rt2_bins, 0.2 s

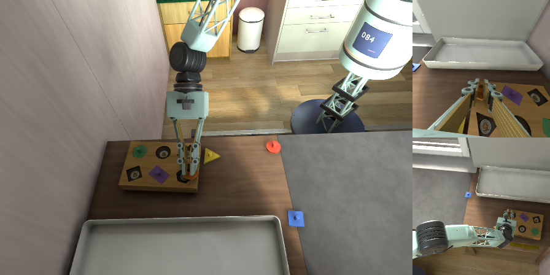R 1094 -7 98, 47 57 -68, 74 -67 -5, 12. Base. Camera 1230 320 775, -31 -47 -83, -80 60 -4

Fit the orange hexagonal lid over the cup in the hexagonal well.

0 136 121 126 127 129 131 244 128 128 128
